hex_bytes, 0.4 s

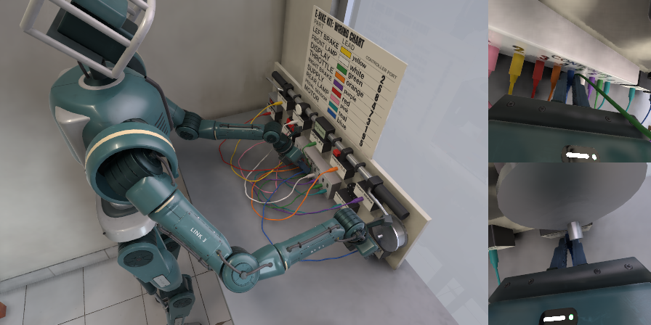R 365 847 510, 51 84 20, 36 0 -93, 12. L 230 869 853, 63 77 -10, 33 -39 -86, 12. Base. Camera 908, 0 70 71, 100 0 0

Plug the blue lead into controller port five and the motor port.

7B27FF7DC800800800FF17B67FE7CE800800800FFF8077FF802
